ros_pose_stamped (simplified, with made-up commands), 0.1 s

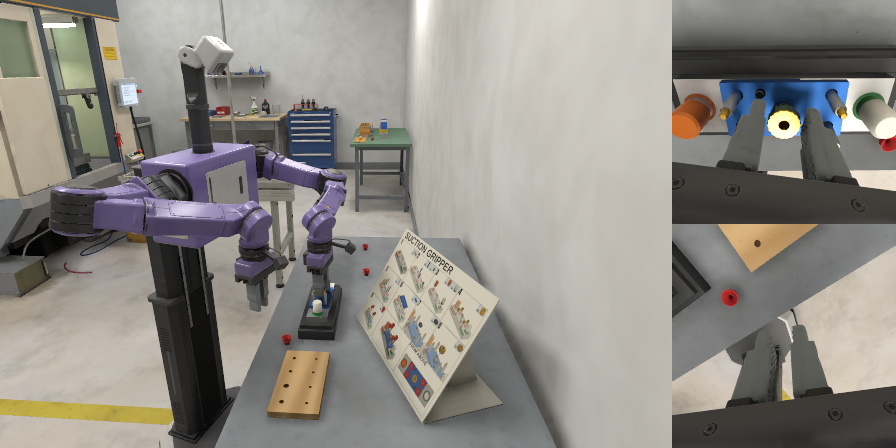R 388 -280 162, 0 0 -100, -10 -99 0, 18. L 444 -40 89, 0 0 -100, 9 -100 0, 34. Base. Camera 913 -1056 689, -36 87 -34, 93 37 -2
right_pose: {position: {x: 0.3878, y: -0.2795, z: 0.1624}, orientation: {x: 0.999, y: -0.052, z: -0.002, w: 0.001}}
right_gripper: {position: 0.0176}
left_pose: {position: {x: 0.4441, y: -0.0398, z: 0.0892}, orientation: {x: -0.999, y: -0.046, z: 0.001, w: 0.000}}
left_gripper: {position: 0.0339}
base: {forward: 0.0000, left: 0.0000, turn_left: 0.000}

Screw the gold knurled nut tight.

right_pose: {position: {x: 0.3880, y: -0.2793, z: 0.1629}, orientation: {x: 0.999, y: -0.052, z: -0.002, w: 0.001}}
left_pose: {position: {x: 0.4441, y: -0.0398, z: 0.0898}, orientation: {x: -0.946, y: -0.324, z: 0.001, w: 0.000}}
base: {forward: 0.0002, left: 0.0000, turn_left: 0.000}
